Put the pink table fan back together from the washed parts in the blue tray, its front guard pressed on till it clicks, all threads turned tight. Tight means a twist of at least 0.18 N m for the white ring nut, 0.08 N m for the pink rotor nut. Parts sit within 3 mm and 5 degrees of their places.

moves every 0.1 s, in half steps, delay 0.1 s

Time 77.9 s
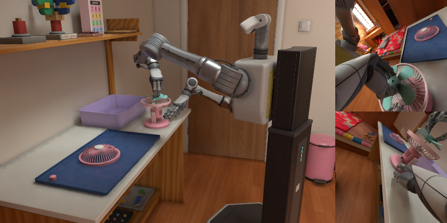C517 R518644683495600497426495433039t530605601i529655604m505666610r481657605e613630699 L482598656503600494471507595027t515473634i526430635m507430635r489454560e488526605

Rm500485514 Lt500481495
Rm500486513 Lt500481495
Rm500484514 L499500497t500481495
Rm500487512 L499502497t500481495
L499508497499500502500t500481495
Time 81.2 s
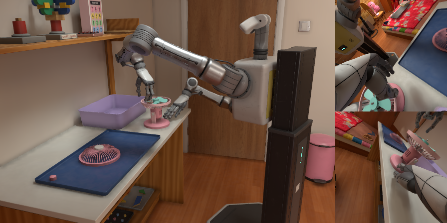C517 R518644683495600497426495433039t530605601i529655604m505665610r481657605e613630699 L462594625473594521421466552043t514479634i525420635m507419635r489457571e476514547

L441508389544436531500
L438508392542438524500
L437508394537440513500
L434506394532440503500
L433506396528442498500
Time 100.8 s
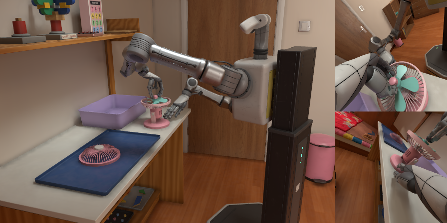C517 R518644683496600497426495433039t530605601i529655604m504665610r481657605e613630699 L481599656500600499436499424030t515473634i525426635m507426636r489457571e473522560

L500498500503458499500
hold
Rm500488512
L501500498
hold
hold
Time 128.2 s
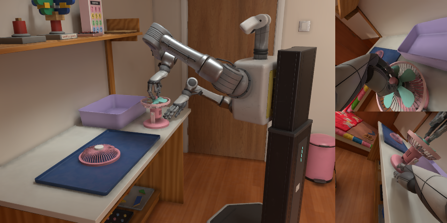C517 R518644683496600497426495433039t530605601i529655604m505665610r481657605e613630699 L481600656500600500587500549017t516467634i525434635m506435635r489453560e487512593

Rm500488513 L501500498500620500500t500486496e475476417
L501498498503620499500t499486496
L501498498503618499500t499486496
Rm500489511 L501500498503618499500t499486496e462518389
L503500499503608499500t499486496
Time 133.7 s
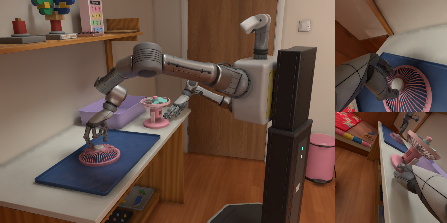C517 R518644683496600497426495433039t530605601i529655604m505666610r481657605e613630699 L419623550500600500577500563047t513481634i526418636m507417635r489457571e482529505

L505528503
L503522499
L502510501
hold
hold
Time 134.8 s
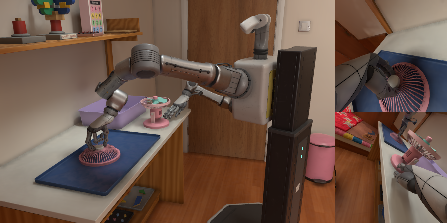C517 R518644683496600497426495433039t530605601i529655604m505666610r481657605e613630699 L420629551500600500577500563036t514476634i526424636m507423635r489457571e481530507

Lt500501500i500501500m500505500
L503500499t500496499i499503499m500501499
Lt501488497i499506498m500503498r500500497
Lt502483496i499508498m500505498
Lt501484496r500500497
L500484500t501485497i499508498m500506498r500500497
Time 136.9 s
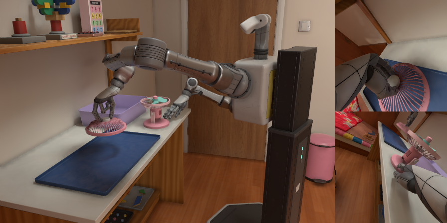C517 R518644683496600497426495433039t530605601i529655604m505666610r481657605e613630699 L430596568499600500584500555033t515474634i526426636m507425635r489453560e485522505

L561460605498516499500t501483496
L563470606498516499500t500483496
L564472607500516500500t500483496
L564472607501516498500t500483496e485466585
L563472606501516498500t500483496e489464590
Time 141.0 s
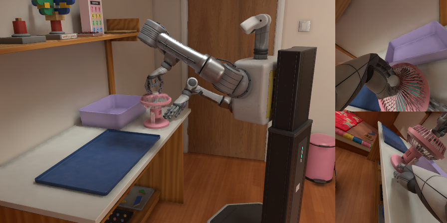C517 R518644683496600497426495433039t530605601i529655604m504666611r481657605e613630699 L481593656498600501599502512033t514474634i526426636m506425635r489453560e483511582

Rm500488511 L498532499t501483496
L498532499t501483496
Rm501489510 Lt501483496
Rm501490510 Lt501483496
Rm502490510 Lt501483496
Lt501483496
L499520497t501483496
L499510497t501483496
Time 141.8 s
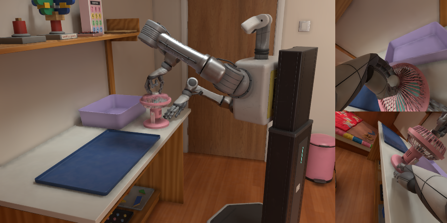C517 R518644683496600498426495433039t530605601i529655604m504666610r481657605e612630699 L481594656498600502599502512033t515474634i526426636m506425635r489453560e483511583

L501500498t501483496
L501492498t501483496
Rm500489511 L501490498t501483497
L501492498t501483496
Lt501483496
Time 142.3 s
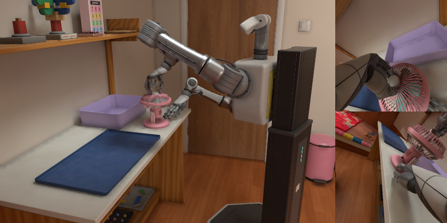C517 R518645683496600497426495433039t530605601i529655604m506666610r481657605e613630699 L481593656499600500599501512033t515474634i526426636m506425635r489453560e483511582

Rm499489511 Lt501483496
Lt501483496
Lt501487497i499507498m500506498
Rm500489512 L501496498t500496499i500503499m500502499
Lt500501500i500499500m500499500
hold
R501506498m500490510 Lt500501500i500499500m500499500
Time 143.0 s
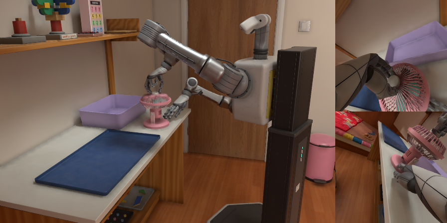C517 R518644683496600497426495433039t530605601i529655604m505666610r481657605e613630699 L481593656499600501599501512035t514475634i526424636m506423635r489453560e483510582

R503490502 Lt500501500
R506470512 L501496498t499503500i500497500m500497500
R515458542m500491508 L501470498t499506500i499492500m500494500r500501503
R525454573m500502498e502464536 L501442491502500501500t499508500i499490500m500491500r500501506e511472481
R532454590m500508492e511464537 L504430459507500507500m500494500r500501506
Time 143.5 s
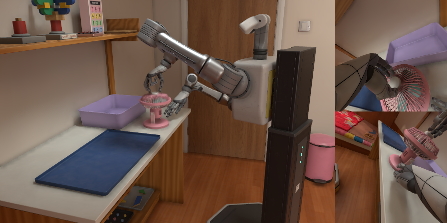C517 R521637692499600499426499433035t530605601i529655604m505656620r481657605e612625705 L480587656499600501599501512048t513481634i525417636m506417635r489454563e485507580

R534456591m500509491e513462538 L506432424513498514500i500497500m500498500r500501506
R527464577e512466532 L505438397516498519500t500501500r500502505
R519474554 L505444387519500522500
R510486528m500501499 L503450386519500522500r500501502
L504454391515500520500i500501499
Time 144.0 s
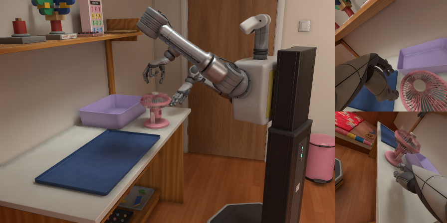C517 R527629709500600499426499433039t530605601i529655604m505665611r481657605e616618712 L481571632482597516598516514054t513484634i525414636m506414635r490457571e486498552

L504462410513500516500
R501500498 L504472435508500513500
L502486465504500508500
L502496487
hold
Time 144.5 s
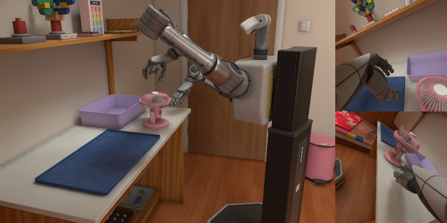C517 R527630709500600500426500433039t530605601i529655604m505666610r481657605e616618712 L481565618473593524596524515054t513484634i525415635m506414635r490457571e488498535

hold
hold
hold
R502498497 L503498499
L503496499
hold
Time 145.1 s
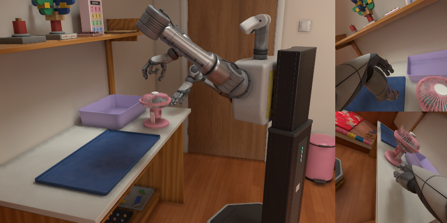C517 R527629709500600500426500433039t530605601i529655604m505666610r481657605e616618712 L481565618473593523596524515054t513484634i525415635m506414635r490457571e488498535

hold
hold
hold
hold
hold
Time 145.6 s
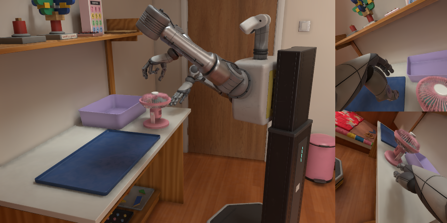C517 R527629709500600500426500433039t530605601i529655604m505666610r481657605e616618712 L481565618473593523596524515054t513484634i525415635m506414635r490457571e488498535

hold
hold
hold
hold
hold
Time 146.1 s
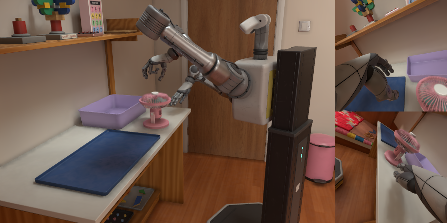C517 R527629709500600500426500433039t530605601i529655604m505666610r481657605e616618712 L481565618473593523596524515054t513484634i525415635m506414635r490457571e488498535

done
